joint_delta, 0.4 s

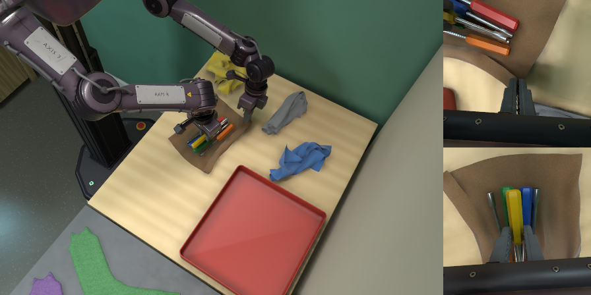R joints 51 2 -96 54 -55 -23 59, 421 38 839, 0 8 -100, -97 24 2, 18. L joints 14 -5 9 63 -23 -77 15, 507 159 857, 0 -21 -98, 1 98 -21, 2. Torso joints 947. Base. Camera 799 -510 1957, -24 42 -88, 85 53 2

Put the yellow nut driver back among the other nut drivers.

R496495499486507508491491 L500500500500500500500498 B500500500
